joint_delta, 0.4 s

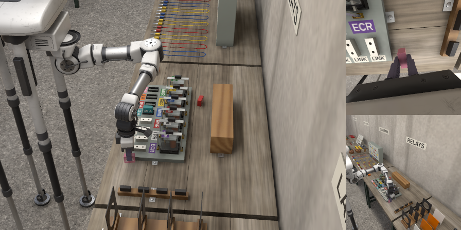R joints -11 96 96 116 87 82 66, 542 -322 66, 0 0 -100, 16 -99 0, 19. Torso joints 673. Base. Camera 854 -1577 1312, -8 77 -63, 100 10 -1

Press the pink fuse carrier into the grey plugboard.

R323516459616474517579481 B500500500
